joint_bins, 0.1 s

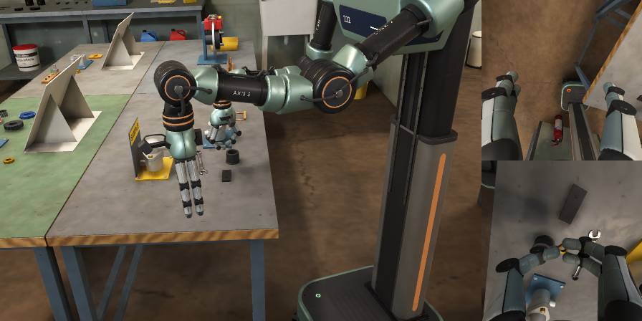R joints 3 9 94 9 -97 -11, 439 -287 82, 0 0 -100, 98 19 1, 2, tips 0 -11 129, 12 9 131, -12 8 130. L joints 52 0 53 0 -104 90, 656 239 258, 0 0 -100, 0 -100 0, 126, tips 0 75 145, 12 -74 147, -12 -74 147. Torso joints 851. Base. Camera 769 1051 745, -25 -85 -46, -95 30 -4

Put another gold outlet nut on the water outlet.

125 148 133 148 128 137 1 128 129 128 128 127 128 128 127 128 128 128 128 128 128 128 255 128 128 128 128 128 128 128 128 128 128 128 128 128
